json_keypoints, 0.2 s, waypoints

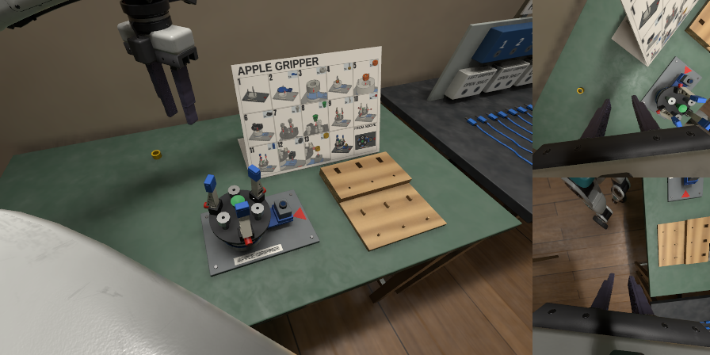R 400 -330 307, 0 0 -100, 88 48 0, 32. L 449 395 220, 0 -1 -100, -5 -100 1, 49. Base. Camera 140 35 511, 59 29 -76, 44 -90 0
{"right": {"points": [399.4, -330.2, 427.1, 376.6, -342.1, 307.0, 422.6, -317.2, 307.2]}, "left": {"points": [448.9, 395.9, 340.3, 447.0, 360.3, 220.6, 450.6, 429.2, 220.0]}, "base": [0.0, 0.0, 0.000]}

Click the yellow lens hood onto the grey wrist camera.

{"right": {"points": [399.5, -330.4, 427.4, 376.7, -342.4, 307.3, 422.7, -317.5, 307.5]}, "left": {"points": [454.4, 447.7, 340.3, 457.2, 413.1, 220.4, 450.6, 481.8, 220.2]}, "base": [0.0, 0.1, 0.000]}
